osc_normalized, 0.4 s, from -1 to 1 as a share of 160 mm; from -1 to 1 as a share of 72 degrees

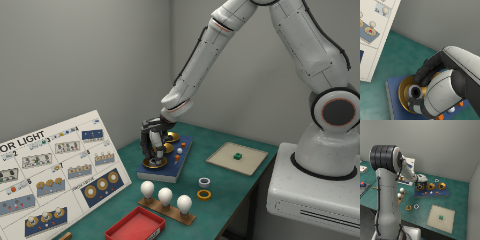R 633 -19 66, 1 0 -100, 86 -50 1, 38, tips 24 33 177, 33 93 177, 9 94 177, -14 58 88, -30 56 79. Base. Camera 151 775 594, 39 -84 -37, -91 -41 -1

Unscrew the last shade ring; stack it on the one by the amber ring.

[0.004, -0.009, 0.003, 0.000, -0.002, -0.437, 0.33, -0.010, 0.003, 0.000, 0.000, 0.026, 0.005, 0.001, 0.023, 0.006, 0.001, -0.002, 0.030, -0.003, 0.000, 0.013, 0.000, 0.000, 0.000]
